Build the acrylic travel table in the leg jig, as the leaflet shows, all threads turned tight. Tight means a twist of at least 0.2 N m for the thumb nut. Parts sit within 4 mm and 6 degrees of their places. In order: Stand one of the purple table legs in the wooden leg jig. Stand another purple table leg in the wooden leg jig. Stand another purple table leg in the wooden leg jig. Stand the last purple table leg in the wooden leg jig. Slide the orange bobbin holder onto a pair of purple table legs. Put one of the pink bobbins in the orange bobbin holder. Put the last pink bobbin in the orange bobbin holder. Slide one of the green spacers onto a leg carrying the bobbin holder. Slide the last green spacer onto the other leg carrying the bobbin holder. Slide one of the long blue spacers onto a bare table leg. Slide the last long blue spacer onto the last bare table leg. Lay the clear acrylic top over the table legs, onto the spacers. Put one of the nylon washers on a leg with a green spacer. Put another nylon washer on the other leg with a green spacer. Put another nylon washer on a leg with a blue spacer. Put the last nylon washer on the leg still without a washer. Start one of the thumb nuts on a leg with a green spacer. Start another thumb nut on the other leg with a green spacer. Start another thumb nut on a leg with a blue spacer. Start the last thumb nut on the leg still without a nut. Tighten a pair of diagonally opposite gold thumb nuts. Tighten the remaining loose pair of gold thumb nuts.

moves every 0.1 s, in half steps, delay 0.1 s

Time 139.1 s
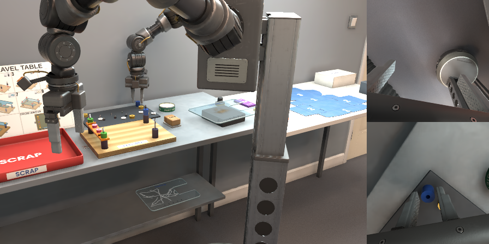C521 R444648687500600500599500489031e491541701 L433592449500600500516500599110e479494419

hold
hold
R502500499500500500486
hold
R500500500
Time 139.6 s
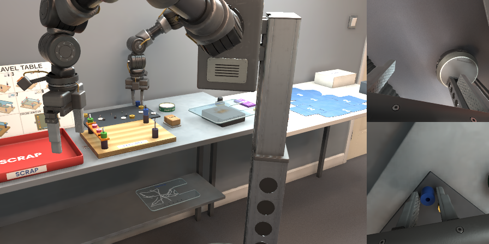C521 R444648687500600500599500489021e491541701 L433592449500600500516500599110e479494419

hold
hold
R500500500500500500495
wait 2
R501478497
R502456492
R507450477500496500500
